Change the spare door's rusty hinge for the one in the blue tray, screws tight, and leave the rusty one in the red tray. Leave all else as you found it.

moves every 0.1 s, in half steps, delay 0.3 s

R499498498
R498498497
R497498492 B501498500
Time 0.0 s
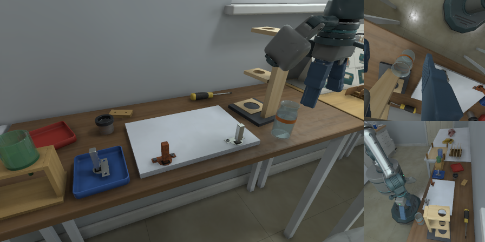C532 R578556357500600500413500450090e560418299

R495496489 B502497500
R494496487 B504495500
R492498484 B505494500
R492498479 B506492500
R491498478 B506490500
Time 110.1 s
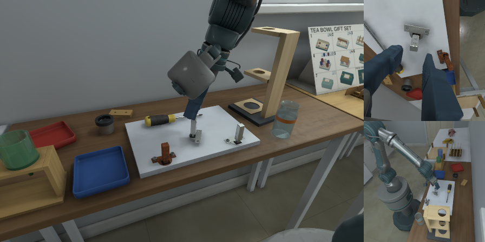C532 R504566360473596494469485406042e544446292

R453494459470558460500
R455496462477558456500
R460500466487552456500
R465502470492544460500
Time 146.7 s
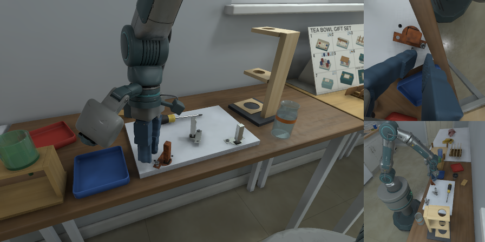C532 R479585338495599484469483407016e524452298

R508500497
R515502493
R518502491
R516502492
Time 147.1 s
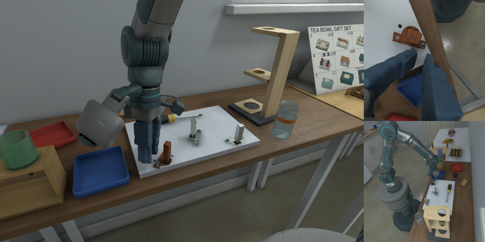C532 R479585338495599484469483407016e524452298

R511506495
R506512498
R502516499
R502516499
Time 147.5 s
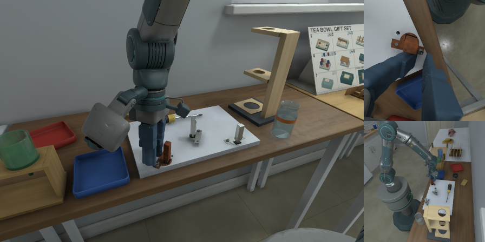C532 R482586337495599484469483407016e525452298

R502512499
R502510499
hold
hold
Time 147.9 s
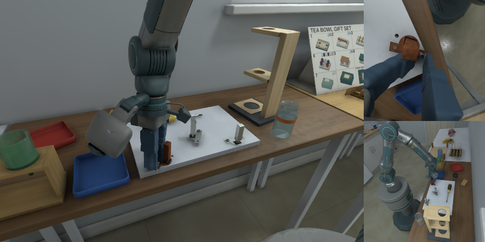C532 R483589337495598483469483407016e524453300

R502504499500500500492
hold
hold
hold
R501502497
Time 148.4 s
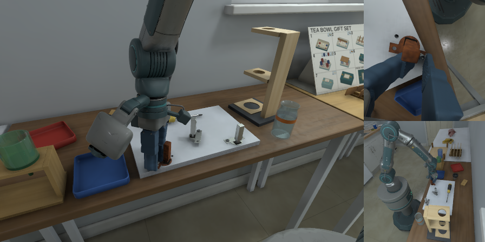C532 R483590337495598484469483407015e524453300

hold
R500498496
R500498493
R499496491
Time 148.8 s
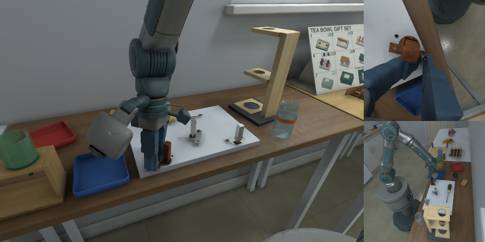C532 R483590337495598483469483407009e524453300

R500492493
R501486497
R500474500
R498460501
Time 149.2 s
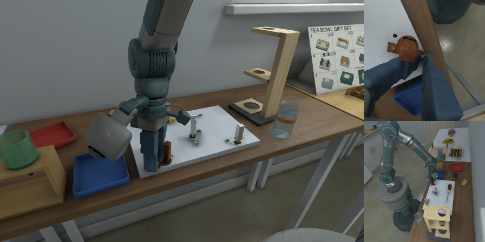C532 R482589336495599484469483407009e524453299

R494440506
R494428513
R501434528
R511450540
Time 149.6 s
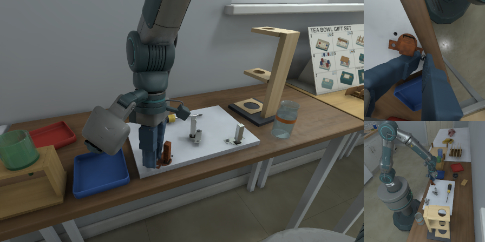C532 R482585336495598484469483407009e526451297

R516470544
R515482535
R511492517
hold
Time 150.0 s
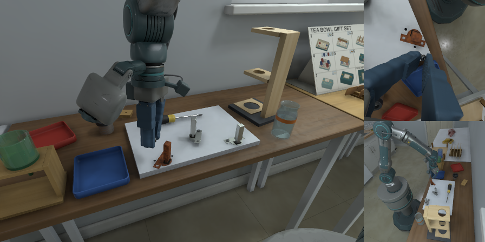C532 R482572343495598484469483407009e530449294

R502498499
hold
hold
R510496501503482501500
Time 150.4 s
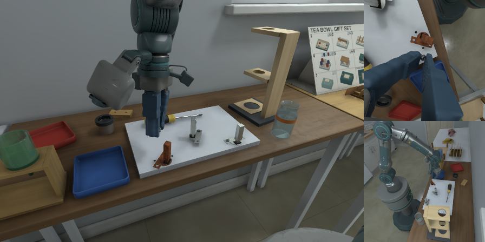C532 R484571346495598483469483407009e531449295

R523492502506462501500
R537488503508440502500
R548486505508424502500
R556486507509408499500
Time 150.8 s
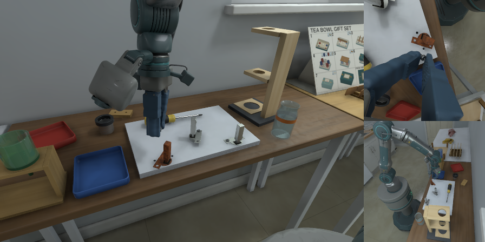C532 R486570347496599485480484403009e531449294

R559488508508398497500
R559490508506394494500
R562492508503394493500
R562492508500394493500
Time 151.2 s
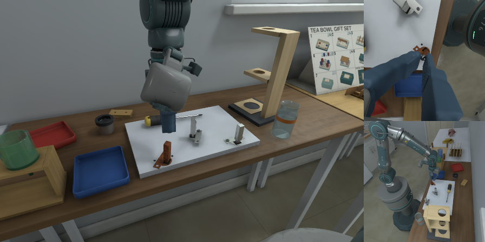C532 R494569348502599489531489405009e534447292

R561494506499396491500
R555496505498406489500
R548498505496420490500
R535500504496440490500
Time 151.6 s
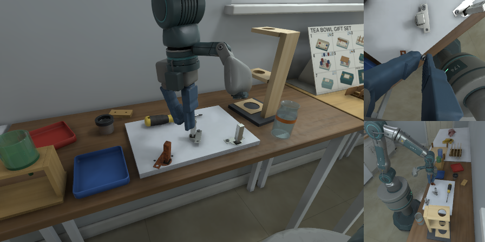C532 R508567350511599496590488458009e539445287

R525500503498458494500
R513500501500478496500
R506498498
hold
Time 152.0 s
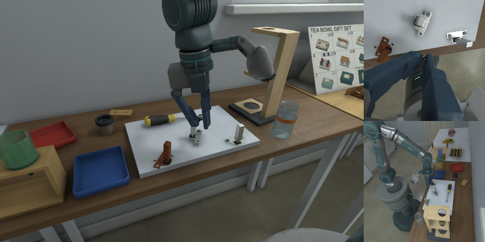C532 R515567351517599500599483500009e540445286

hold
hold
R503514501
R502532503
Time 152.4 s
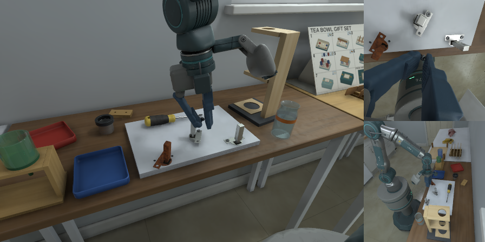C532 R516568351518598501598482506009e540445285

R503548505
R502552506
R502552506
R502546506
R500534504
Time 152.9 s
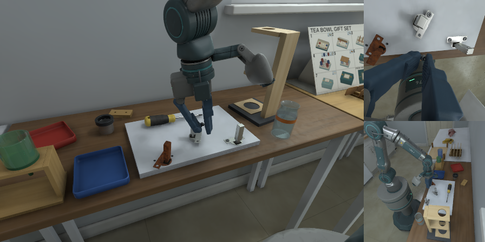C532 R516575352518598501598482506009e537447291

R500524500
hold
R501504497
hold
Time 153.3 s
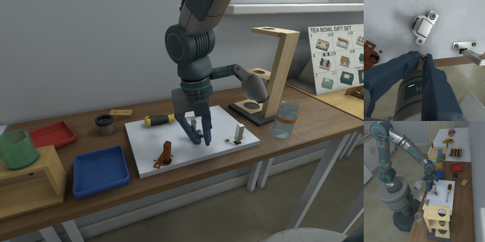C532 R516583353518598501598482506009e535449297

hold
hold
R500498514
R500500526
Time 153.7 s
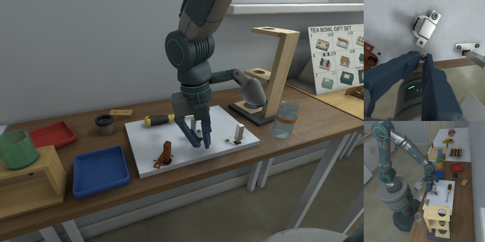C532 R516585353518598501598482506009e534450298

R498504527
R500508514
hold
R501500502
hold
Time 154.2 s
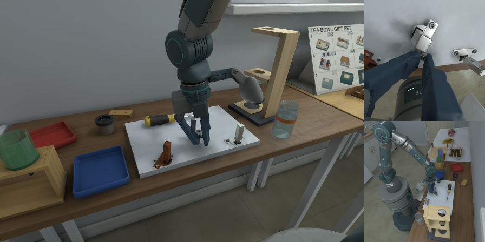C532 R516585357518598501598482506009e534451300

hold
hold
R501500497
R501502497
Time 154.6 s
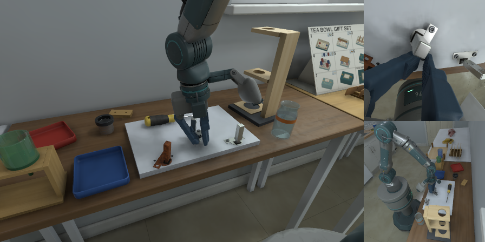C532 R516586358518598501598482506009e533451302

R501504497
R501504497
R501504497
R502502499
hold
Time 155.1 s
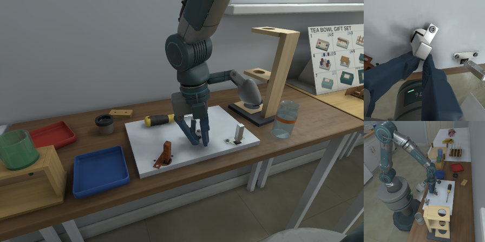C532 R516587358518598501598482506009e533452302

hold
hold
R501498497500500500505
hold
hold
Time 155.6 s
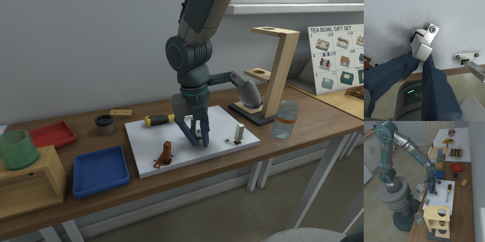C532 R516588358518598501598482506009e533452303

hold
R500496500
R499492498
R497490499
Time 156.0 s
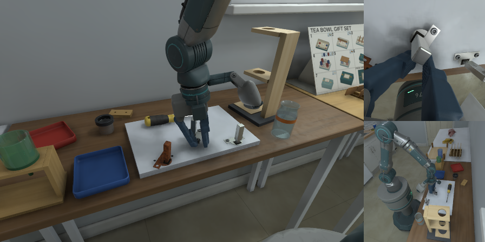C532 R516588358518598501598482506014e533452302

R496492498
R496494498
R496494498
R496494498
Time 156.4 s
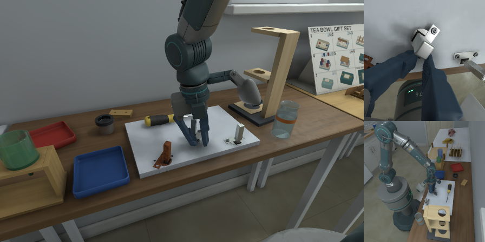C532 R516587358518598501598482506014e533452302

R494496499
R494496499
hold
R496494498
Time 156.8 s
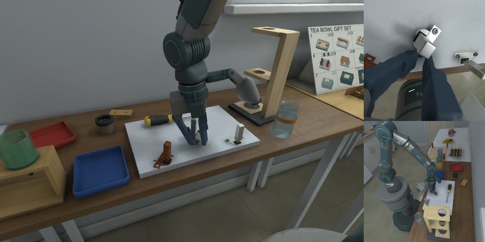C532 R515586358518598501598482506014e533451301

hold
R500486496
R502474492
R505458482501500502505
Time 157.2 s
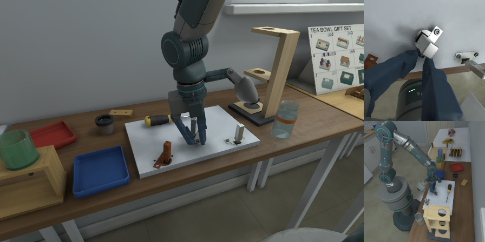C532 R514585358518598501598482506014e532451301

R510448475
R513448473500500500508
R512458478
R509474485
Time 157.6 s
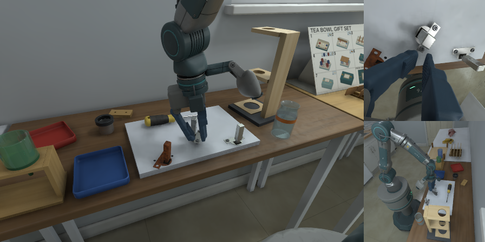C532 R515579355517598502598482506019e536448295

hold
hold
hold
hold
